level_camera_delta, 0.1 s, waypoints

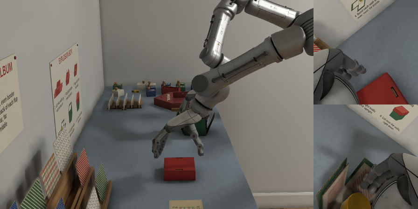R 138 534 1754, 0 100 0, -99 0 15, 53, tips 13 15 134, 25 84 136, 7 85 135, -11 79 131. L 53 521 1358, 0 100 0, 100 0 -4, 104, tips 8 16 129, 25 -114 134, 7 -119 132, -11 -119 128. Base. Camera 591, -1 26 97, 100 3 0

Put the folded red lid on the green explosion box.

R500440510500499499498t500502500i500501500m500500500r500506500 L500500500501501500500t500501500i501495497m500500500r500500500 B500500500
